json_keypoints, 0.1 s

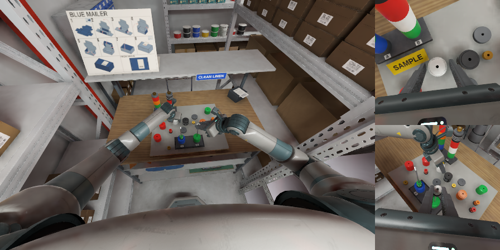R 540 -111 212, 53 46 -71, 66 -75 0, 20. L 731 37 35, 41 -11 -91, -26 -97 0, 66. Base. Head -5 54. Camera 129 -8 798, 58 -5 -81, -9 -100 0
{"right": {"points": [476.2, -166.9, 296.8, 526.9, -96.2, 211.7, 553.3, -126.3, 211.9]}, "left": {"points": [681.8, 49.5, 144.2, 719.7, -4.7, 35.3, 741.8, 78.4, 35.6]}, "base": [0.0, 0.0, 0.000], "head": [-0.087, 0.942]}

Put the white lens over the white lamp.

{"right": {"points": [476.1, -166.6, 249.6, 528.5, -97.7, 164.7, 552.0, -124.5, 164.9]}, "left": {"points": [682.3, 50.3, 143.1, 722.9, 5.7, 34.5, 739.3, 67.6, 34.1]}, "base": [0.0, -0.1, 0.000]}
